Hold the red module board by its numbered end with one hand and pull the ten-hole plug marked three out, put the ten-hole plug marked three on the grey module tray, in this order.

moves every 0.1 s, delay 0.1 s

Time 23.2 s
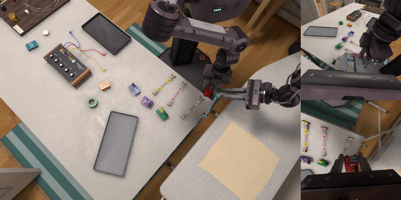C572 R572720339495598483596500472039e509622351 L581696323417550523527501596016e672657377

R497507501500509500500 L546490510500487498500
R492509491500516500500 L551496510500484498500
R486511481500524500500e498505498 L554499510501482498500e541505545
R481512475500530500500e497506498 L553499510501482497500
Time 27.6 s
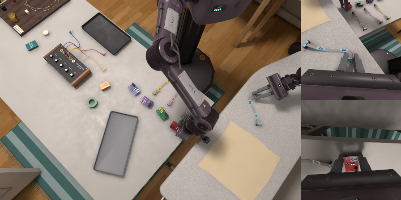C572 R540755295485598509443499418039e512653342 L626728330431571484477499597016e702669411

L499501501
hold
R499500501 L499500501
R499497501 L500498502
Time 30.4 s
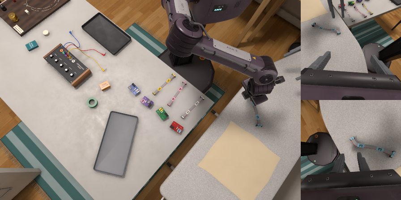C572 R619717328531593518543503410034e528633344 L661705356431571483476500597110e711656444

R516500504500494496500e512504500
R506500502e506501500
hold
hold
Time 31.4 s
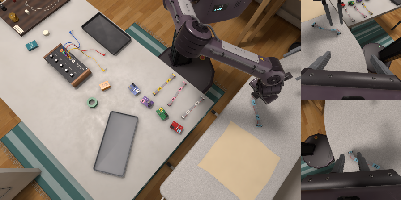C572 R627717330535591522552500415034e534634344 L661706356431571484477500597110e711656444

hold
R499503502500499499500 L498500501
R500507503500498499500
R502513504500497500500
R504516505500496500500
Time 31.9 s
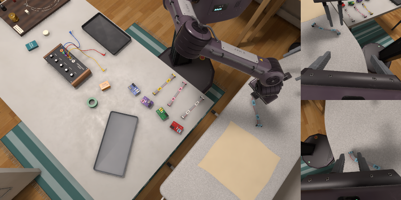C572 R628718330536591522554500416034e534635344 L661705356431571484477500597110e711656444

R504517505500496499500
R503516504500497499500
R502514504
R501511504
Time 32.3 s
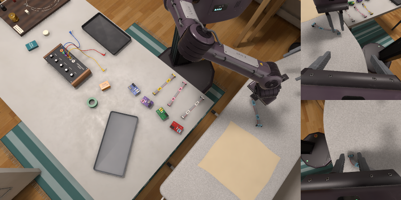C572 R630725332535591525558500419034e537639343 L661706356431571484477500597110e711656444

R500508502
R500506502
hold
hold
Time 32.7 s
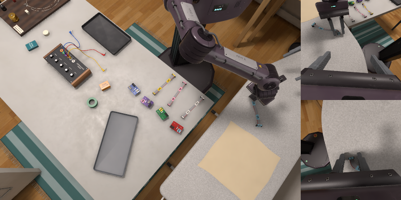C572 R631729333535590525558500419034e539641343 L661705356431571484477500597110e711656444

R499500500500500500466
hold
hold
hold
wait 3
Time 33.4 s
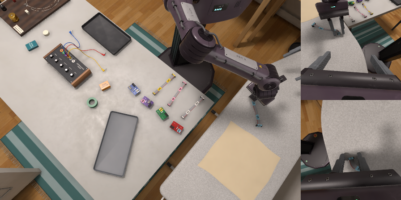C572 R631729333535591525558500419034e539641343 L661705356431571484477500597110e711656444

hold
hold
hold
hold
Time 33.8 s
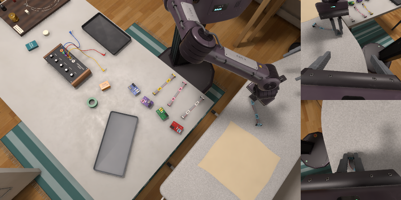C572 R631729333535591525558500419016e539641343 L661705356431571484477500597110e711656444

hold
R499495500
R498486499
R498474497
R497464496
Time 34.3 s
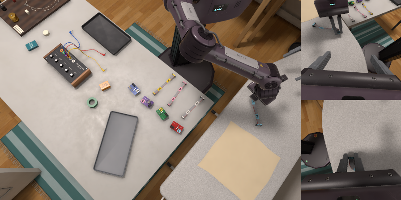C572 R631726332535591525558500419016e538639343 L661706356431571484477500597110e711656444

R497455494e498472508
R495451493500501500500
R488457491500505500500
R479468488500510500500
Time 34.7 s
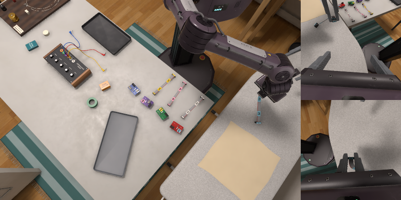C572 R630707329535591524558499418016e536629346 L661706356431571484477500597110e711656444

R467482483500516500500 L498501500
R457494479501522500500
R450502477501526500500e450504503
R446506476500528500500e449505507
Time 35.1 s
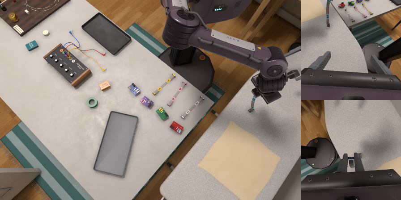C572 R617697322540590515536500407016e520627347 L661706356431571484477500597110e711656444

R445507476500529500500e451507510
R445508477500529500500
R444509476500529500500
R444508476500529500500
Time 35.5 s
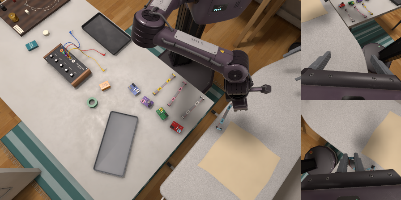C572 R592700311543590497493500400016e497631351 L661705356431571483477500597110e711656444

R443508476500529501500e468507517
R443508476500529501500e473505517
R443507476500529500500e476508516
R443508476500529500500e479508515
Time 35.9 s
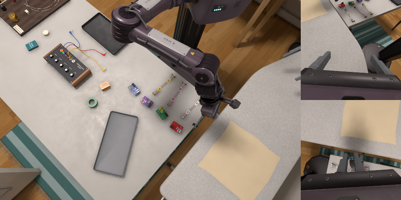C572 R567703300537590478450500414016e481635359 L661706356431571484477500597110e711656444

R442508476500529500500e483506514
R442508477500529500500
R442508477500529501500
R442508477500529501500
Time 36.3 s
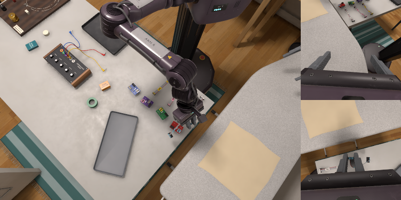C572 R542707289525590465417501444016e472640366 L661706356431571484477500597110e711656444

R443508478500529500500e496502504
R442508479500529500500e498500502
R441507479500529501500e501500499
R442508479500529501500e505501494
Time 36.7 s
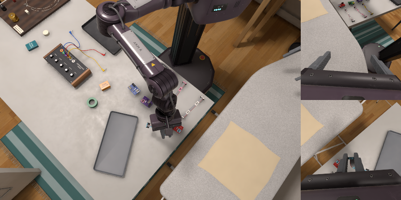C572 R516710279507591458401501486016e469642369 L661705356431571484477500597110e711656444

R443508479500529501500e508501491
R443507479499529500500e511498488
R443507480500529500500
R444507481500528501500
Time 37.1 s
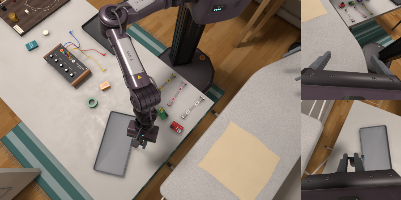C572 R489713270488591460405501531016e471643366 L661706356431571484476500597110e711656444

R450512483500526501500
R458516485499522501500
R471524490499515501500
R483532494500509500500
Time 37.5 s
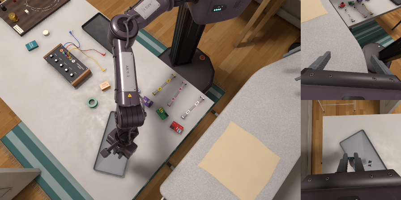C572 R466718262473591468424500565016e480645357 L661706356431571484476500597110e711656444

R492538497500505500500
R499541500
R501541501e510516493
R501538502e510516494 Le500500495
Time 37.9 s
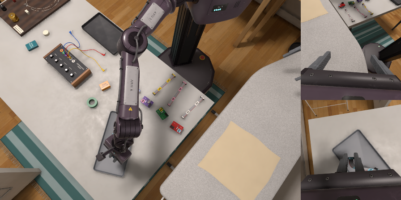C572 R462734260470591471431500572016e487654352 L661706356431571484476500597110e711656444

R502531501e511517495
R500527502e511515495
R500522502e509512497 Le499499495
R500513501e507507497 Le500495495
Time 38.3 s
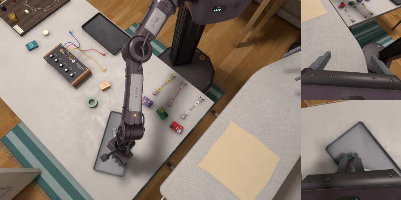C572 R462749260470591471431500572016e490661350 L661706356431571484477500597110e711657444

R501508502e507504499
R501504501
hold
hold
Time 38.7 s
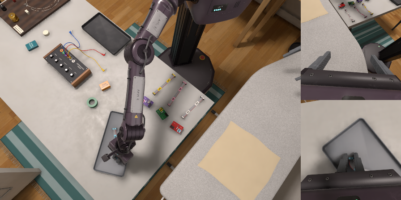C572 R462753260470591471431500572016e492664350 L661705356431571484477500597110e711656444

hold
R500503502
hold
hold
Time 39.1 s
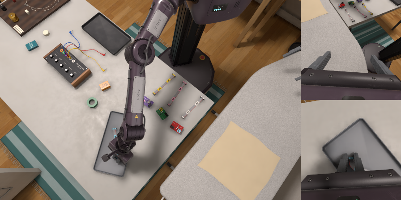C572 R462753260469591471431500572016e492664349 L661706356431571484477500597110e711656444

R500501501500500500500
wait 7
R500500501500500500520
hold
hold
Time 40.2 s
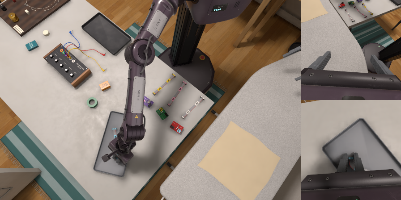C572 R462753260469591471431500572016e492664349 L661706356431571484477500597110e711656444

hold
hold
hold
hold
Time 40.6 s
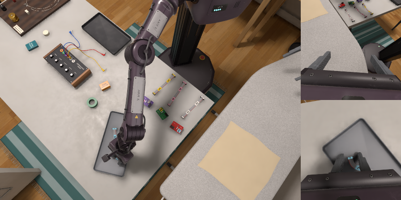C572 R462753260469591471431500572036e492664349 L661706356431571484477500597110e711656444

R500499502
R501496503500500500540
R503488505500500499540
R505477507500500499540
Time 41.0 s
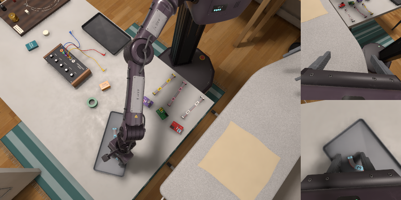C572 R462751260469591471431500572058e491663350 L661706356431571484477500597110e711656444

R507466510500500500540
R511456512500500500531
R512452513
R513452514
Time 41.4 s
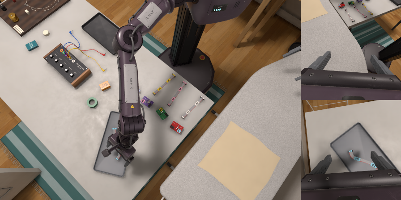C572 R466735264470591470431501572110e482653355 L661705356431571484477500597110e711656444

R511460512
R507473508500500500500
R504486505
hold
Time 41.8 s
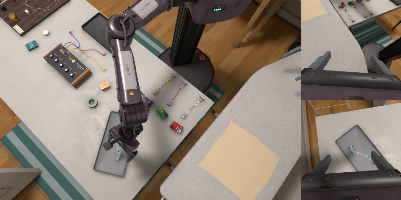C572 R470719268470591470431501572110e477647360 L661706356431571484477500597110e711656444

R500500501
hold
hold
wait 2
R501500502
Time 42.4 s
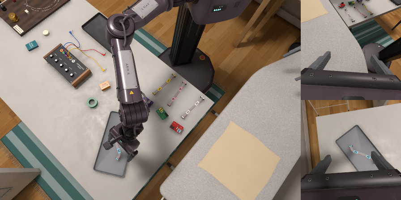C572 R470719268470591470431500572110e476646360 L661706356431571484477500597110e711656444

hold
hold
hold
hold
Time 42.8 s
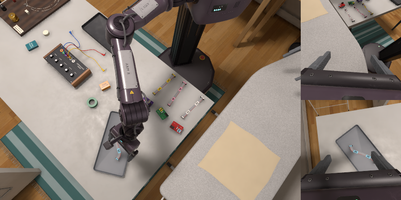C572 R470719268470591470431500572110e476646360 L661706356431571484477500597110e711656444

hold
hold
hold
hold
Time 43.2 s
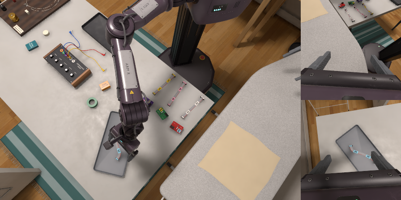C572 R470719268470591470431500572110e476646360 L661706356431571484477500597110e711656444

hold
hold
hold
hold
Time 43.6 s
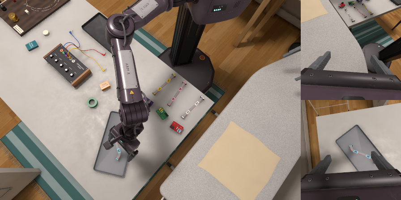C572 R470719268470591470431500572110e476646360 L661706356431571484477500597110e711656444

done
